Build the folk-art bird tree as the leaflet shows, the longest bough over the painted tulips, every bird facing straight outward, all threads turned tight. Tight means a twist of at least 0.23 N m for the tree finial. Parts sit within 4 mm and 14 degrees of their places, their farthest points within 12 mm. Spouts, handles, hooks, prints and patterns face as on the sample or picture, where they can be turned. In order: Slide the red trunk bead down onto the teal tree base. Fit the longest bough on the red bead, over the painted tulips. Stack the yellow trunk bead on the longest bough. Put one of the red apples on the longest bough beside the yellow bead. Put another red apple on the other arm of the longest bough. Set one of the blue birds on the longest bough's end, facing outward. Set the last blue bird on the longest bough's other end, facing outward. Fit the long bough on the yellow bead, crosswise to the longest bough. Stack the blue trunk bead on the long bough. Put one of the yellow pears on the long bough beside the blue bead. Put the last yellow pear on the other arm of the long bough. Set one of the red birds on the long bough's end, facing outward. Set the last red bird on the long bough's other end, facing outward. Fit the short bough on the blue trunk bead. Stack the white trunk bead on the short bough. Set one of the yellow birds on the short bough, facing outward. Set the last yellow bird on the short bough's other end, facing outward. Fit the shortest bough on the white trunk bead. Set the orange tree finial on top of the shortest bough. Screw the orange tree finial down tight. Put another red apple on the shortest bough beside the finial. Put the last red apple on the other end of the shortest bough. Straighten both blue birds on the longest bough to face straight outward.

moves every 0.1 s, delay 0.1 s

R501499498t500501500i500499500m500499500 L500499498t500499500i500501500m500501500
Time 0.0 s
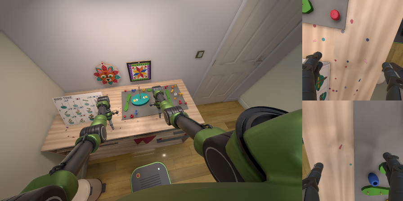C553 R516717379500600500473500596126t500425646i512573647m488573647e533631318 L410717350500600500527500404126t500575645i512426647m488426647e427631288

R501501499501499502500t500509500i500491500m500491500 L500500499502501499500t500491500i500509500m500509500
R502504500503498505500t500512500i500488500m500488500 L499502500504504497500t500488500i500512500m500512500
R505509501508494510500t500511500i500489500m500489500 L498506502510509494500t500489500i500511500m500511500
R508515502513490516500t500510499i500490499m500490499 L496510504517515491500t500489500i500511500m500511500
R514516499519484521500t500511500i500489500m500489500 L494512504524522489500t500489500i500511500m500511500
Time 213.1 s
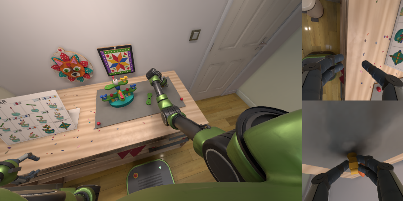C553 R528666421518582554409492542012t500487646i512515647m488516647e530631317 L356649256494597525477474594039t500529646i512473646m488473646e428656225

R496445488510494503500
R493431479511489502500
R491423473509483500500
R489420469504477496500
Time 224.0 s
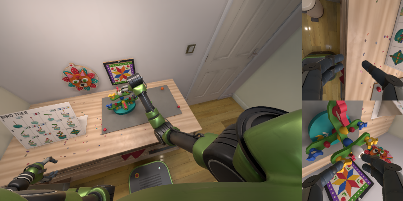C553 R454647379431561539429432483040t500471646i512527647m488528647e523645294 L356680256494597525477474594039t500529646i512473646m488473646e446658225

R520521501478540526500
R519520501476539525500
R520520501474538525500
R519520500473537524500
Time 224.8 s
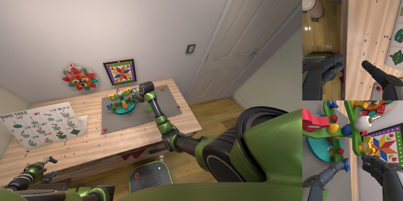C553 R465660381444557561491423564040t500471646i512527647m488528647e533650289 L356680256494597525477474594039t500529646i512473646m488473646e445658225

R519519501468537519500
R519519502467537516500
R518518502466537513500
R518517503465537510500
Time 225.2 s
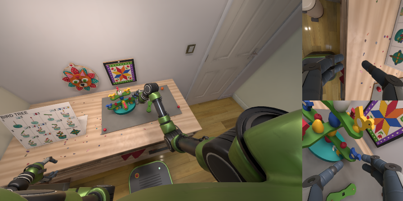C553 R471667381457569559535453581040t500471646i512527647m488528647e535650290 L356680256494597525477474594039t500529646i512473646m488473646e445658225

R517517502464537507500
R517517503463538504500
R517518503464538501500
R518518503465539499500
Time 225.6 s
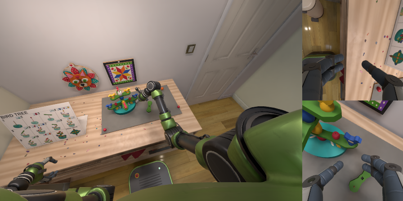C553 R477673382473587541571489570040t500471646i512527647m488528647e535647296 L356680256494597525477474594039t500529646i512473646m488473646e445658225

R520520503466540496500
R522523504469542495500
R525528504473543494500
R530534503480541494500
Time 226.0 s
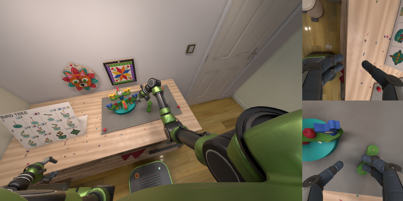C553 R484680383490599514595505532040t500471646i512527647m488528647e535644302 L356680256494597525477474594039t500529646i512473646m488473646e445658225

R532538503487537494500
R528536502493526496500
R520529501497515498500
R512519500
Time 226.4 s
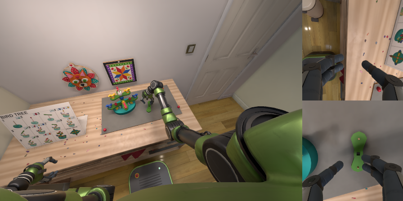C553 R493692384499600500600501493040t500471646i512527647m488528647e537645300 L356680256494597525477474594039t500529646i512473646m488473646e445658225

R506511500500502499500
hold
hold
hold
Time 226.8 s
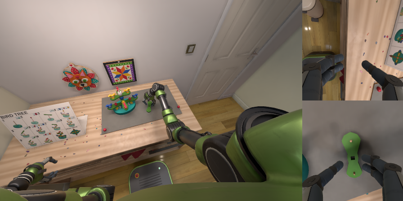C553 R495696384500600500599500490040t500471646i512527647m488528647e538645300 L356680256494597525477474594039t500529646i512473646m488473646e445658225

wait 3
R500500499
hold
hold
R500504499
R501508498
R501513498
